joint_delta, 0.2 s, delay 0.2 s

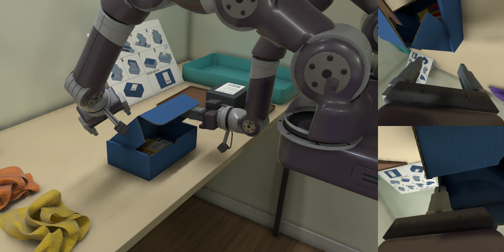R joints -16 44 84 49 15 -79 0, 534 -107 118, 99 3 -14, -3 100 1, 2. L joints 11 58 17 76 -99 -45 80, 604 137 158, 39 -63 -67, 45 76 -46, 88. Torso joints 867. Base. Camera -90 764 586, 52 -74 -43, -81 -59 4

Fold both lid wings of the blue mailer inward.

R498504501496504493501498 L430740347252292389815499 B500500500
